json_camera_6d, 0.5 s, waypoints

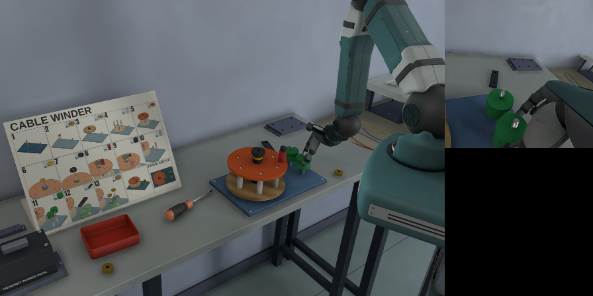R 272 30 1408, -42 76 50, 18 -47 86, 31, tips 16 14 124, 15 76 126, 6 45 62. Base. Camera 787, 3 -87 -49
{"arm": {"position": [0.272, 0.030, 1.408], "rotation": [-0.887, -0.457, -0.061, 0.182, -0.468, 0.865], "gripper": 0.031, "thumb": [0.016, 0.014, 0.124], "index": [0.015, 0.076, 0.126], "middle": [0.006, 0.045, 0.062]}, "base": [0.000, 0.000, 0.000]}

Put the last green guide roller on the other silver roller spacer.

{"arm": {"position": [0.272, 0.030, 1.408], "rotation": [-0.887, -0.457, -0.061, 0.181, -0.468, 0.865], "gripper": 0.042, "thumb": [0.016, 0.008, 0.124], "index": [0.015, 0.085, 0.126], "middle": [0.006, 0.044, 0.071]}, "base": [0.000, 0.000, -0.001]}
